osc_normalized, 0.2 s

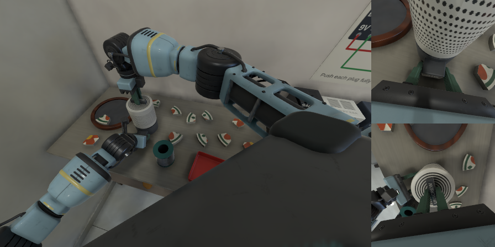R 647 -89 950, 0 0 -100, 77 -64 0, 15. L 589 -45 787, 56 -42 -71, -61 -80 0, 50. Base. Head -30 51. Camera 158 -38 1351, 54 -31 -78, -50 -87 0

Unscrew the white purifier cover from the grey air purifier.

[0.002, 0.002, 0.001, 0.009, 0.010, 0.367, 0.99, 0.000, 0.000, 0.000, 0.000, 0.000, 0.000, 0.27, 0.000, 0.000, 0.000, 0.000, 0.000]
